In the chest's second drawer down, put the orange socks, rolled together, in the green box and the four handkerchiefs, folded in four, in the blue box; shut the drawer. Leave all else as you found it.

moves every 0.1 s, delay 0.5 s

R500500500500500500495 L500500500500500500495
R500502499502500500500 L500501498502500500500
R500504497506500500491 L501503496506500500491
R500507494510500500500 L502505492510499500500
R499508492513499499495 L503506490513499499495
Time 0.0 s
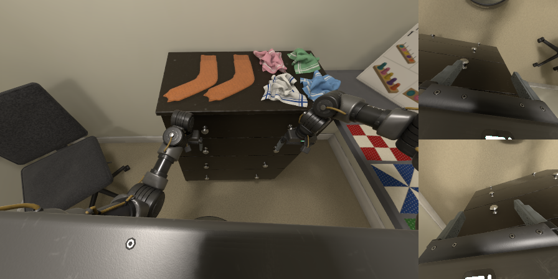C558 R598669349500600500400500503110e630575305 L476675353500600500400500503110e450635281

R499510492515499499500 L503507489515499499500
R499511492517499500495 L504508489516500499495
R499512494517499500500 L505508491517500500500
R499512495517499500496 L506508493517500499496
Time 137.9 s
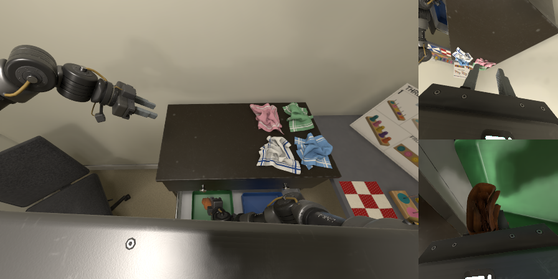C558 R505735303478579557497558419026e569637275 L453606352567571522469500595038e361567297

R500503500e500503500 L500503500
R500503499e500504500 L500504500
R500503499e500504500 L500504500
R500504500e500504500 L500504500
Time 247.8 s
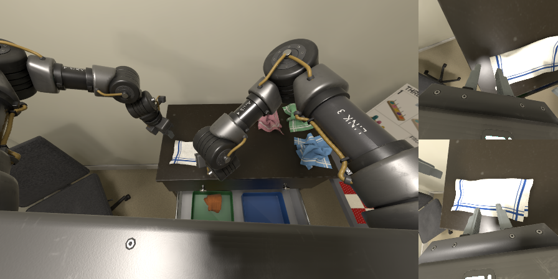C558 R496645329476580555595507531034e543553331 L457647355516598513587492452034e395549328

R476502501 L505502500497489503500
R469505504500499500500 L507505499498488503500
R461508505e483514492 L508507499499487504500
R457511506e486527491 L508510499499487504500
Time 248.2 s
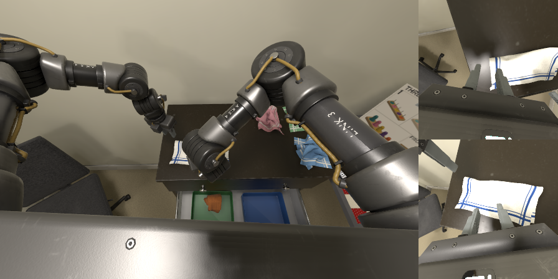C558 R489645330476579556592501538038e537554329 L458647355512599509594492466034e400550330

R459514506e489535490 L508511499499488504500
R470515505e496536492 L506513500499491503500
R482514504e500532492 L504512500499495502500
R493514502e505525496 L502513500
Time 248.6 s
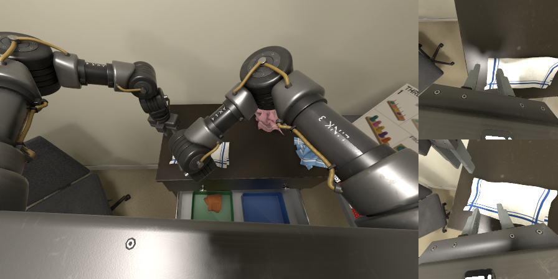C558 R478646331476579557592500540038e530557326 L460649355506600506598495482037e406551333

R498515500e506520497 L501514499
R500515499e506518497 L500515500
R500514500e506517497 L499514500
R500512500e506515497 L500512499
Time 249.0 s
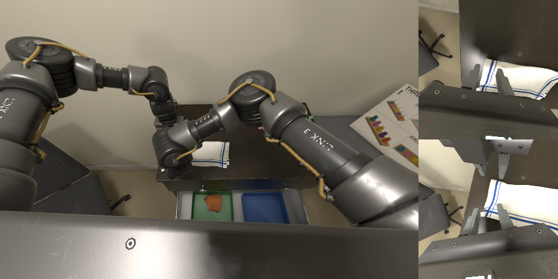C558 R463652333476579556592500540038e528570322 L463654355501600505600500497037e413555334

R501509500e506512498 L500510500
R501506500e504508498
hold
hold
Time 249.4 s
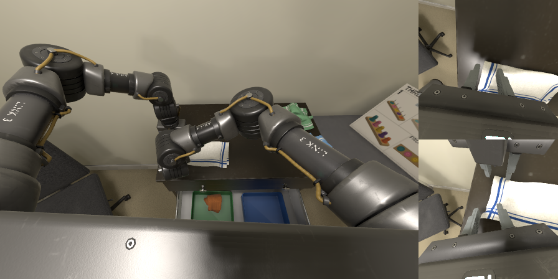C558 R462657333476579557592500540038e530577321 L463659355500600505600500497037e414559335

hold
R500500499 L500501500
R500504500 L500505500
R500508500 L500509500
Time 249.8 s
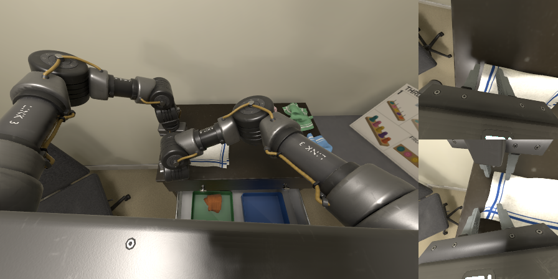C558 R462661333476579557592500540038e531581321 L463662355500600505600500497037e414561334

R500510501 L501510500
R500509501 L501508500
L500506499
R500502500
L499503499
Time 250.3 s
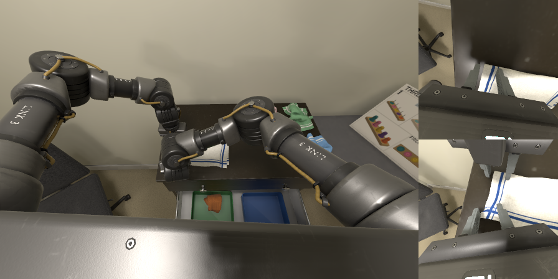C558 R462662333475579556592500540038e531582321 L463664355500600505600500497037e415562334

R500502501500500500490 L499502499500500501464
R500502500500500500490
R500502500499500500490
R499501500499500500490 L499501500
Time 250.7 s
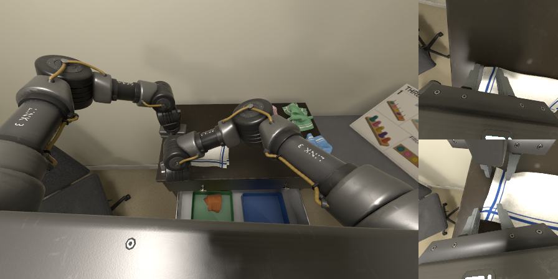C558 R462665333475579557592500540038e531583320 L463666355501600505600499497036e415563335

R500501500499500500490 L499501500
R500501500500500500490 L499501501500500500500
R500502500500500500491
R499502500500500500491
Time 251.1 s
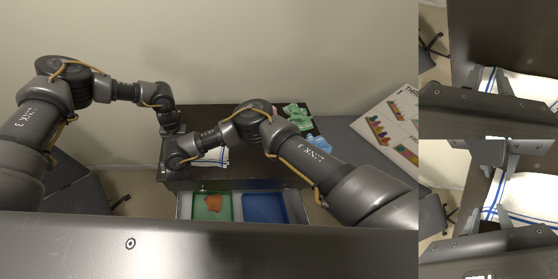C558 R462665333475578557592500540028e531583320 L463666355500600505600500497029e415563335

R500501500499500500495
hold
R500501500
R500502500 L500502500
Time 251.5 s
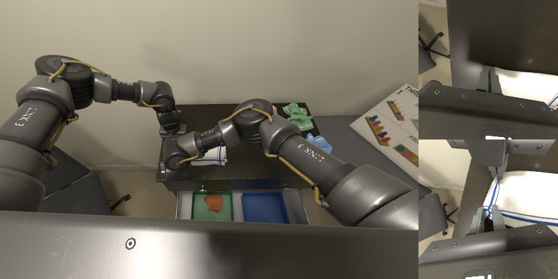C558 R462664333475578557592500539012e531583320 L463666355500600505600500497002e415563334

hold
L500501500
R500501500
hold
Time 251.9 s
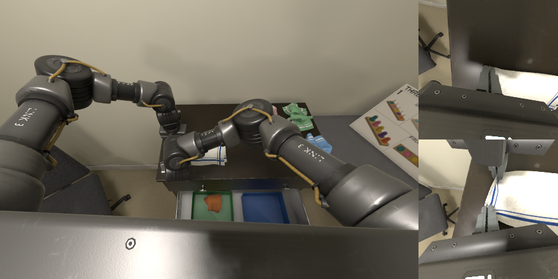C558 R462664333475579557592500539002e531583320 L463666355500600505600500497002e415563334

R500502500
hold
hold
hold
R500501500
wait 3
R500502500
hold
hold
R500501500
hold
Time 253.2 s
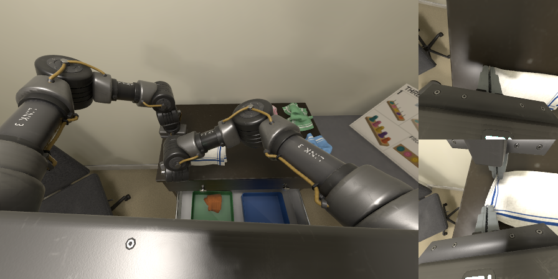C558 R462664333475579557592500539002e531583320 L463666355500600505600500497002e415563334

hold
R500502500
hold
hold
R500501500
hold
hold
R500502500
hold
hold
R500501500
hold
hold
R500502500
hold
hold
hold
R500501500
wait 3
R500502500
hold
hold
R501497500 L500497500
R502492500e506504501 L501492500
R503486501e509506501 L503486500
R505483500500501500500e508504502 L504482500
R506480499e503496503 L505480500
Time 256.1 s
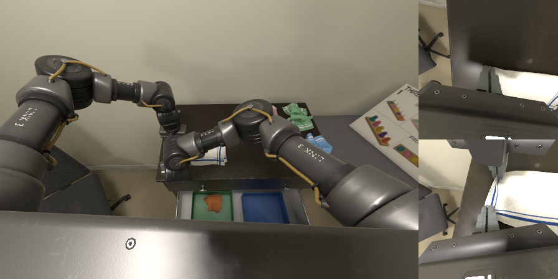C558 R462665333475578557592500539002e531583320 L463666355500600505600500497002e415563335

R506480499500501500500e500488505 L505480500
R508479500499502501500e500485505 L507480501500499500500
R510479500499503501500e499480507 L510479501
R513479500499503502500e501476508 L513479500
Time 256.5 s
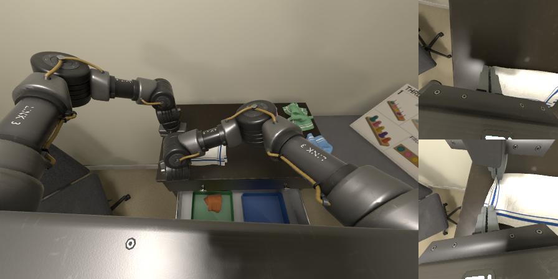C558 R464659333476579557592501539002e534584320 L464660355500600505600500497002e415560334

R515479500499503502500e501471509 L516479500
R517482500499504502500e502471509 L517482500
R518486500499504502500e502473506 L518485500
R518489501499504502500e504474506 L518488501500499500500
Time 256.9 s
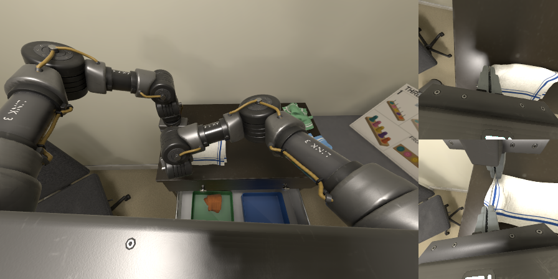C558 R467652333476579556593502537002e535579323 L467653355500600505600500498002e416555335

R519491500499504502500e504474506 L519491501
R521492500499504503500e505474504 L521493501500499500500
R522493500499505503500e505474505 L521493500
R522494500499505503500e505476504 L521494500
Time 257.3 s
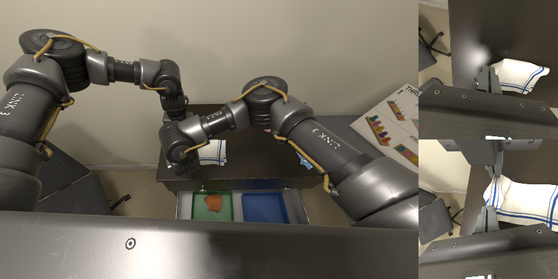C558 R473644333476579557594505532002e535567326 L473646355500600505600500498002e421550337

R520495500499504502500e504478503 L520495500500499500500
R517496500499503502500e503482501 L517496500
R513496500499503501500e501484501 L513496501
R508498499 L507498500
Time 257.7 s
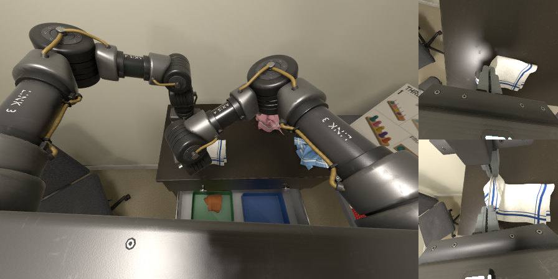C558 R481641333476578557596509527002e538557329 L481642356500600505600500499002e428548337

R502498500500501500500 L503497501
hold
hold
hold
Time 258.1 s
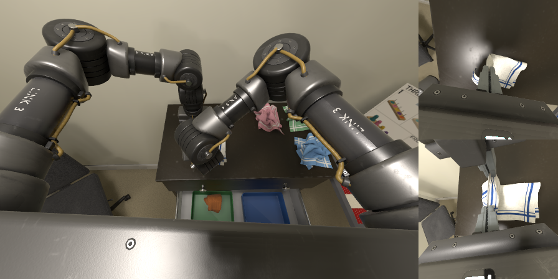C558 R488638333477579558597512521002e539549329 L489639356500600505600500500002e434547338

hold
hold
hold
R505501499500501501500 L504501500
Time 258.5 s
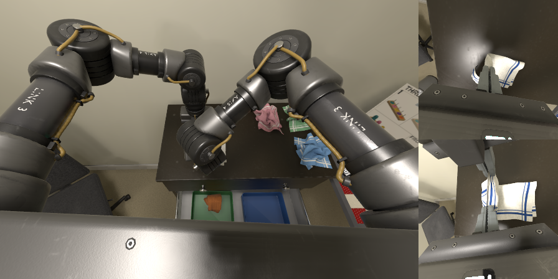C558 R489639333477578558597512521002e539549329 L489640356500600505600500500002e435547338

R509502499500502502500 L509502500
R514503499500503502500 L515504499
R517504500500503503500 L518504499500499500500
R519505499499504503500 L520505499
R520506499499504503500 L521505499
R519506498499504503500 L521506499
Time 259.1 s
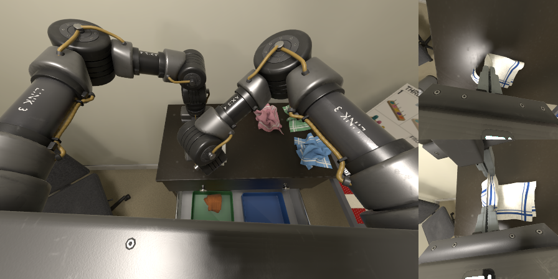C558 R490639333477578558597513520002e540549330 L491640356500600505600500500002e437548338

R519507499500504503500e507500500 L520507499
R517508499500504502500e503500501 L518508500501499500500
R515510500500503502500e507504501 L516510500
R515514499500503502500e512514502 L515514500
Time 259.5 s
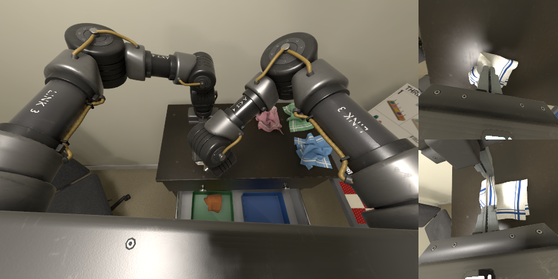C558 R497641333477578559597517515002e544551331 L498642356500600505600500501002e444550338

R515517500500503502500e514517501 L515517500
R514519500500503502500 L515519500
R514520500499503502500 L513520500
R512519499499503502500 L511519500
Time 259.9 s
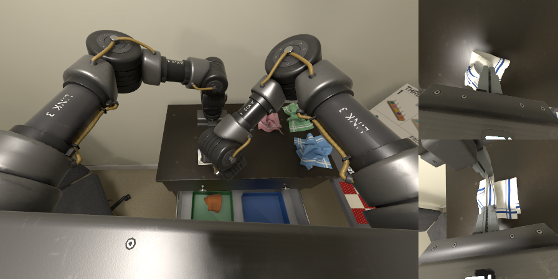C558 R504644333477577560597521510002e548552332 L505646356500600505600500501002e452553337

R510518499e523521499 L510518500500499499500
R507517499500501501500e526526497 L508517500
R507516500500502501500e530528496 L507516500
R507514500e524520496 L507513500
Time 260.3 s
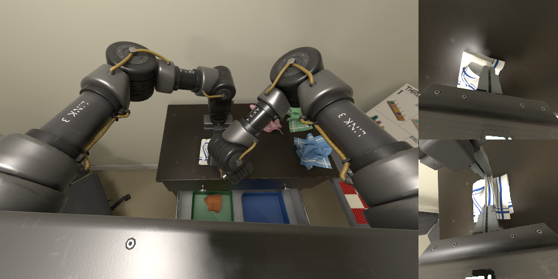C558 R510653333478576560597524505002e554560332 L511654356500600505600500501002e459558335

R505511499500501501500 L505511500
R503506499 L503507499
R500502499
hold
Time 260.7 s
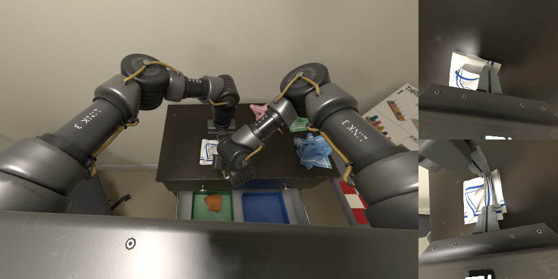C558 R514660333478576561597525503002e564569332 L515661356501600505600499502002e463563333

hold
hold
hold
R501498499500500500509e504503500 L501499500500500501510
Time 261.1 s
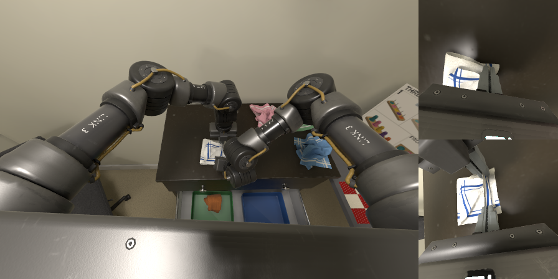C558 R515662333478576561597526502002e568572331 L516663356500600505600499502002e465566332

R501497499500500500521e508505500 L501498500500500501521
R502496500 L502497500
R504496500500500500521 L503497500500500500524
R503496500 L503497500
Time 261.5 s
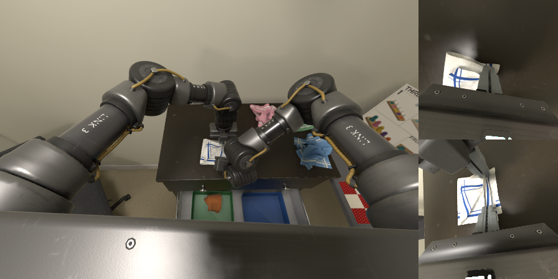C558 R515662333478576561597526502002e568572331 L516663356501600505600499502002e465566332

R502497500 L502497500
hold
hold
hold
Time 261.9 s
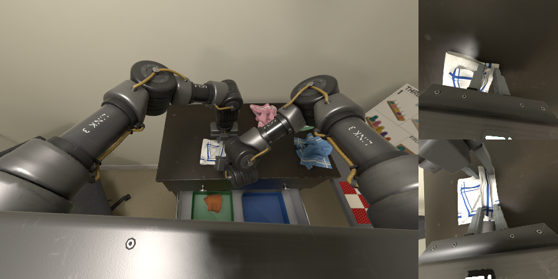C558 R516660333478576561597526502034e570573331 L517662356500600505600500502034e467565332

hold
hold
R501492499 L500493500
R501484497 L500485499
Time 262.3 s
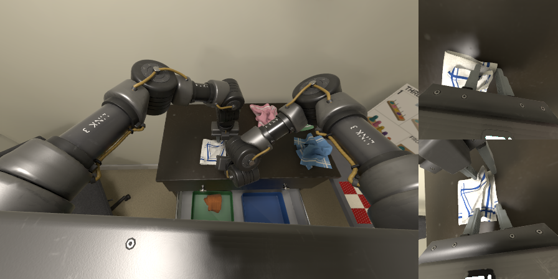C558 R516660333478576561597526502034e571572331 L517662356500600505600500502034e467565332

R501478497e479483504 L500477500
R501477497e471473505 L499476499
R502480499e474470505 L498478500
R504486499500501500500e482477503 L497483499500500499500
R507492500499503501500e493485502 L493487501500502498500
R509494500498505502500 L488490502500504497500
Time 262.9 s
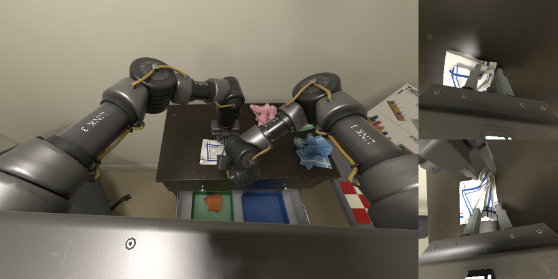C558 R516656332478576561596526503034e567570331 L517658355500600505600500502034e466561333

R511495502497507504500 L481491503500506496500
R512496501495508505500 L475492503501507495500
R514497501495510505500 L470492503501508494500
R516497501494511506500 L467493503501509494500
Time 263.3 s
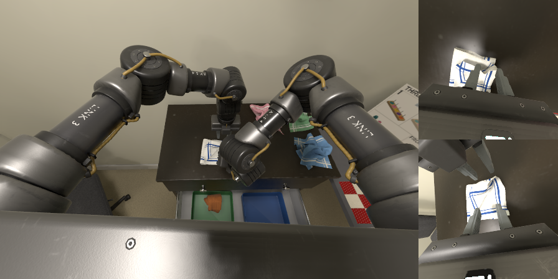C558 R518649332478576561596527501034e560560333 L516649356501600506600499501034e463556334

R517497501494512506500 L464493503501510493500
R517497502494512507500 L463493503500510493500
R516497501494512507500 L464494504500510493500e449493497
R516498501494512506500 L465494504501510493500
